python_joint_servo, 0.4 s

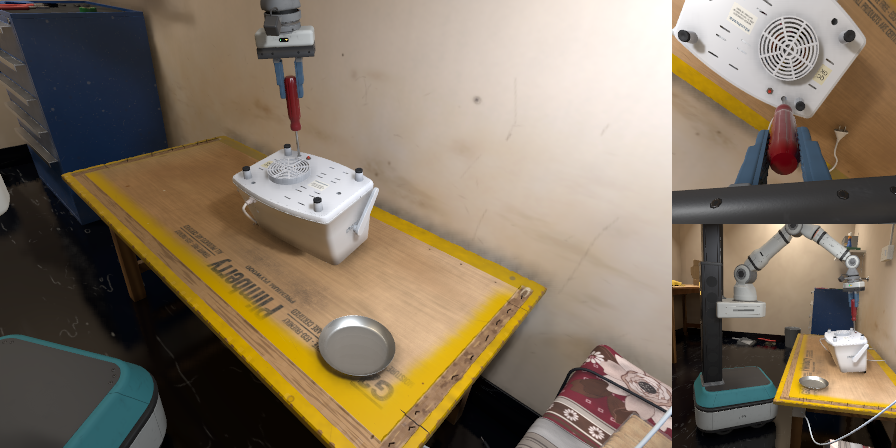R joints 41 43 82 2 47 -55, 556 -428 324, 12 -7 -99, -21 97 -9, 26. Torso joints 368. Base. Camera -262 -711 528, 83 18 -52, 23 -97 4
arm.servo_j([0.723, 0.751, 1.428, 0.043, 0.826, -0.968])
arm.gripper.move(0.026)
torso.move(0.368)
base.move(0.000, 0.000, 0.000)

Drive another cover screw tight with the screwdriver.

arm.servo_j([0.726, 0.760, 1.428, 0.060, 0.819, 0.000])
arm.gripper.move(0.000)
